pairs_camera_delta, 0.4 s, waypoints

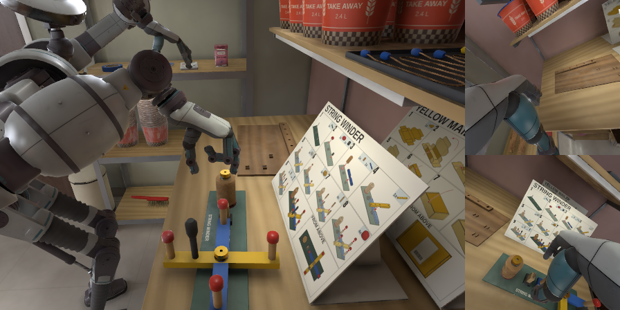R -45 29 671, 3 88 47, 100 1 -9, 48, tips 21 12 153, 21 106 155, 9 54 92. L -243 -354 1111, 2 88 47, -91 21 -35, 119, tips 21 14 152, 30 -130 154, 6 -130 154. Camera 1406, -2 -88 -47

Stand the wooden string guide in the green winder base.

R: position x=-20 y=-10 z=+9 rotation rx=-0.1 ry=-0.1 rz=+0.3 grip=+13 thumb thumb_x=+0 thumb_y=-9 thumb_z=+0 index index_x=+0 index_y=+8 index_z=+0 middle middle_x=+0 middle_y=+0 middle_z=+0 | L: position x=+0 y=+0 z=+0
